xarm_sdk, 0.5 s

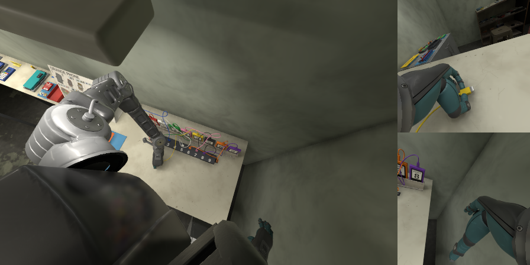R 251 -266 257, -1 0 -100, 100 0 -1, 96, tips 15 -12 123, 21 106 124, 4 106 125, -13 107 122. L 32 300 6, -16 10 -98, 58 81 -1, 4, tips 18 -33 106, 20 -59 108, 7 -44 65, -10 -41 58. Base. Camera 191 42 969, 19 25 -95, 80 -59 0
right.set_servo_cartesian([250.6, -265.7, 257.0, -179.3, 0.1, 90.1])
right.set_gripper_position(850)
right.move_thumb(14.9, -12.0, 123.1)
right.move_index(21.1, 105.6, 124.2)
right.move_middle(3.9, 106.3, 125.3)
right.move_ring(-12.5, 106.7, 121.6)
left.set_servo_cartesian([32.3, 299.8, 5.9, -179.6, -10.8, 144.5])
left.set_gripper_position(32)
left.move_thumb(18.5, -33.1, 105.8)
left.move_index(20.5, -59.4, 108.4)
left.move_middle(6.7, -44.1, 65.2)
left.move_ring(-10.2, -41.4, 58.0)
base.move(0.0, 0.0, 0.0)

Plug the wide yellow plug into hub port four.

right.set_servo_cartesian([250.7, -265.9, 257.1, -179.3, 0.1, 90.1])
left.set_servo_cartesian([36.7, 299.7, 24.7, -189.3, 3.1, 135.8])
left.set_gripper_position(0)
left.move_thumb(18.5, -39.1, 102.8)
left.move_index(19.5, -50.4, 104.4)
left.move_middle(6.7, -45.1, 62.2)
left.move_ring(-10.2, -42.4, 56.0)
